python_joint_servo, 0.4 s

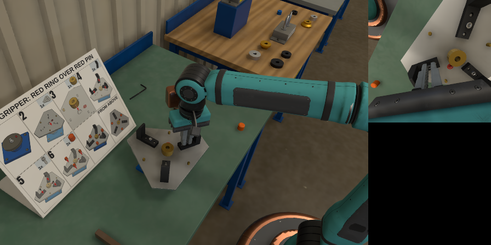R joints -34 -7 109 0 78 49, 489 293 95, 0 0 -100, 25 97 0, 8. Base. Camera 4 715 832, 54 -45 -72, -57 -82 8
arm.servo_j([-0.601, -0.128, 1.900, -0.002, 1.362, 0.852])
arm.gripper.move(0.008)
base.move(0.000, 0.000, 0.000)

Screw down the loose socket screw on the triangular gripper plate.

arm.servo_j([-0.603, -0.127, 1.900, -0.006, 1.365, 1.862])
arm.gripper.move(0.000)
